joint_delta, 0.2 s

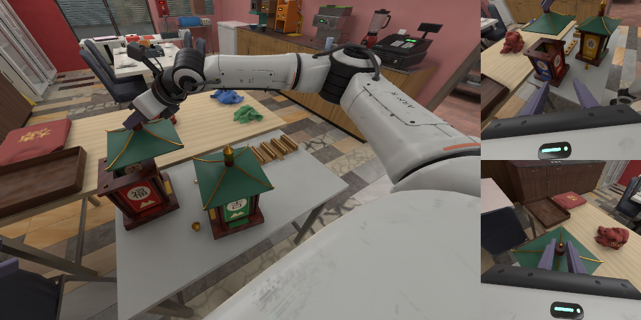R joints 97 33 -93 92 -106 39 27, 648 -4 351, 61 55 -57, 67 -74 0, 27. L joints -9 72 13 112 -66 61 -49, 449 284 267, 41 -71 -58, -87 -50 0, 62. Torso joints 396. Base. Head -32 45. Camera 139 -43 608, 60 -37 -71, -53 -85 0

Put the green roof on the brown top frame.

R490425497460448503559473 L499500503501501501501500 T499 B500500500 E501500
